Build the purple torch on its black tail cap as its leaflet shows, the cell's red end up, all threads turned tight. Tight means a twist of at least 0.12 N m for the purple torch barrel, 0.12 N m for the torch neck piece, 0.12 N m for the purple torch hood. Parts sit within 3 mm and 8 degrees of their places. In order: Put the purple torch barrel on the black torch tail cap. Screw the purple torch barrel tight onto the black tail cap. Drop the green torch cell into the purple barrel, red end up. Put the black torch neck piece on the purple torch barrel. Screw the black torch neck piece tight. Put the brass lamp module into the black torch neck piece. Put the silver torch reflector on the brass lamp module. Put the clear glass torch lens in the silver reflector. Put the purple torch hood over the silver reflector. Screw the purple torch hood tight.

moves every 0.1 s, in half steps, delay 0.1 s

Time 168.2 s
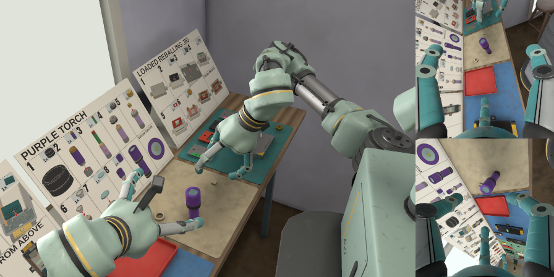C537 R502643413453588512514521403084t500450647i544525647m457525646e547606471 L474628361524560577596495474142t500582647i571459647m429459647e473639264

hold
hold
hold
hold
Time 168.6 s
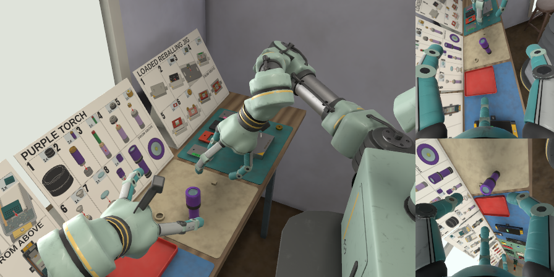C537 R502643413453588512514521403084t500450647i544525647m457525646e547606471 L474628361524560577596495474142t500582647i571459647m429459647e473639264

hold
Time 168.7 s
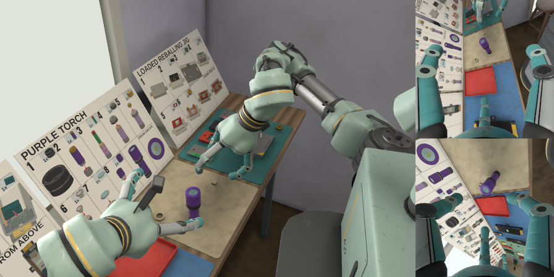C537 R502643413453588512514521403084t500450647i544525647m457525646e547606471 L474628361524560577596495474142t500582647i571459647m429459647e473639264

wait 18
R503496499
done
